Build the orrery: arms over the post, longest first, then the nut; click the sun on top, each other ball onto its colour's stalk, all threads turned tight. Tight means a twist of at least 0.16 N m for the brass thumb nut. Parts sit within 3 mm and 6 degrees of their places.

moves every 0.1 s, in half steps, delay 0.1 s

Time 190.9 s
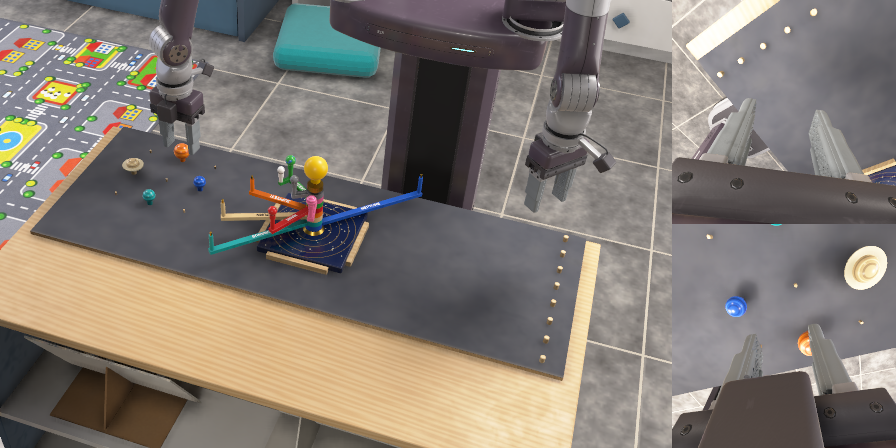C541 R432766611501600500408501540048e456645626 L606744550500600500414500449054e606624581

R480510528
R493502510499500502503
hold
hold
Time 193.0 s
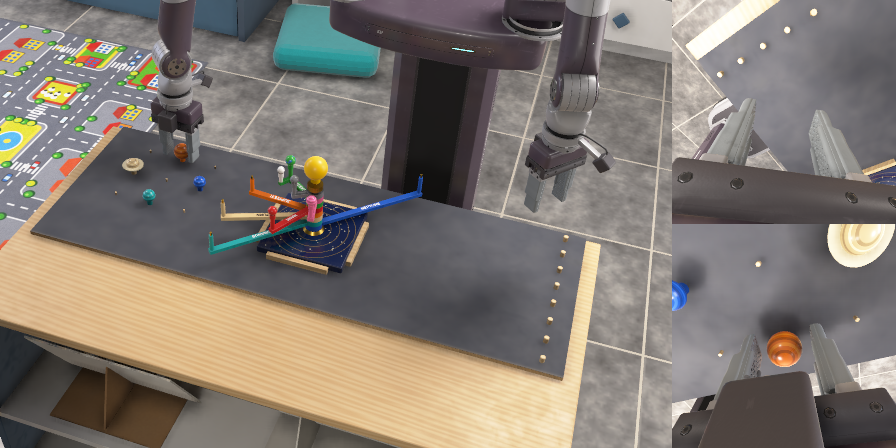C541 R431778620500600500408500540051e451655630 L606744550500600500414500450054e606624581

hold
R502498501500500500460
R500498500500500500460
R500498500500500500463
hold
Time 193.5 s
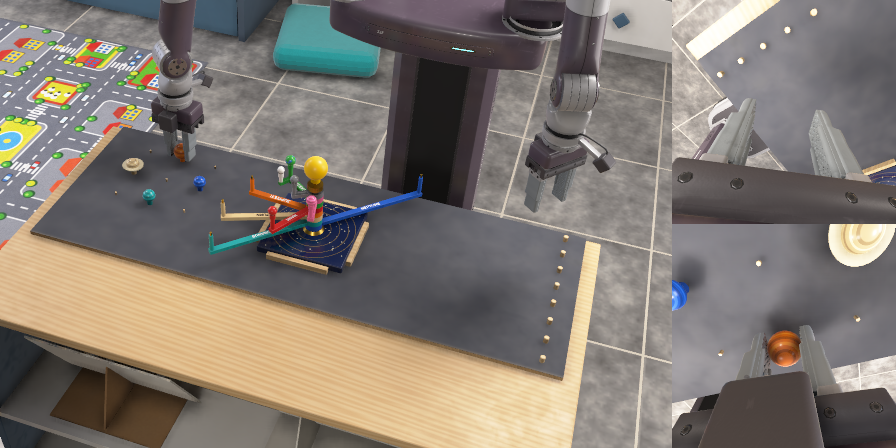C541 R431778620500600500408500540032e451655630 L606744550500600500414500450054e606624581

hold
hold
R503472499
R507446494
R523430475
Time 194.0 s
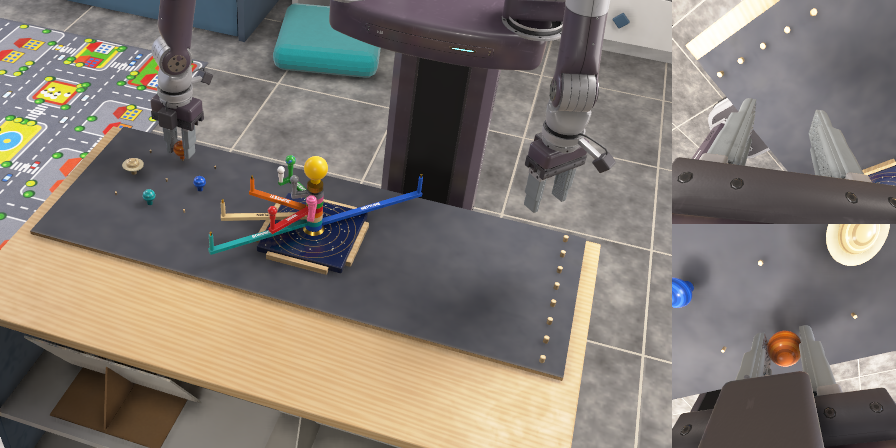C541 R432773619500600500409500540032e452650630 L606744550500600500414500450054e606624581

R540426453
R555434435
R563446424
R567456421
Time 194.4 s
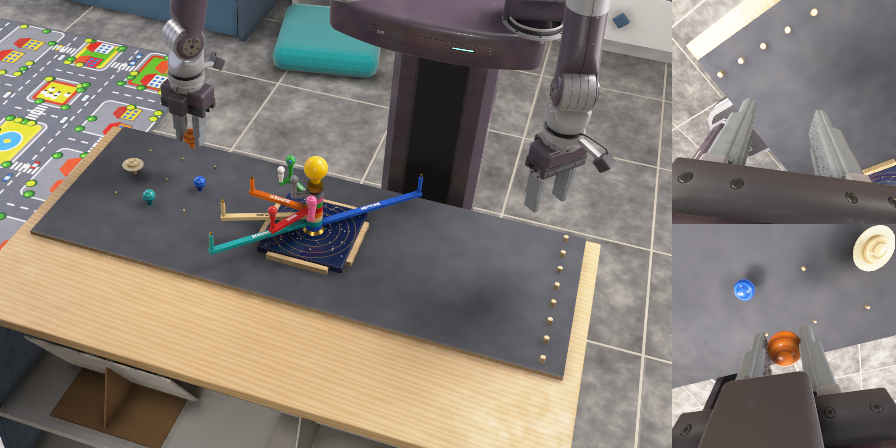C541 R442759606499600500409499540032e463637622 L606744550500600500414500449054e606624581

R567462419
R571466416
R571470416
R570472414
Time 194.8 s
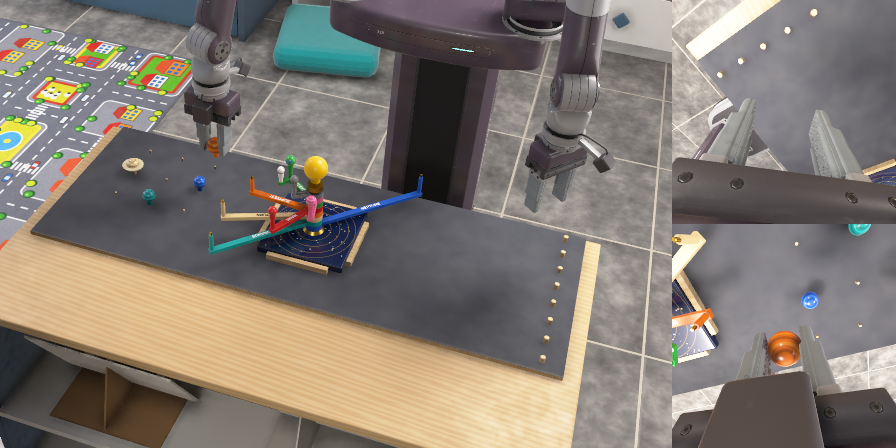C541 R457752588499600500409499540032e477632612 L606744550500600500414500450054e606624581

R566476418
R556488434
R541500451
R521504475500500500500
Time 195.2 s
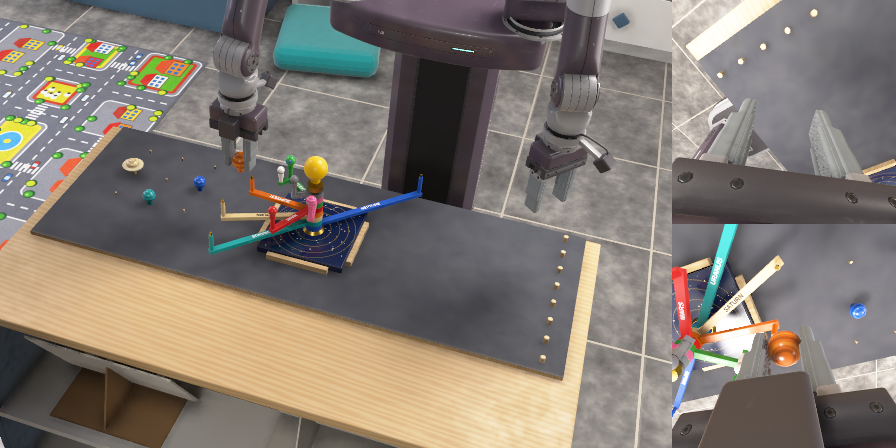C541 R469749573500600500408500540032e486632605 L606744550500600500414500450054e606624582

R508502493
hold
hold
hold
hold
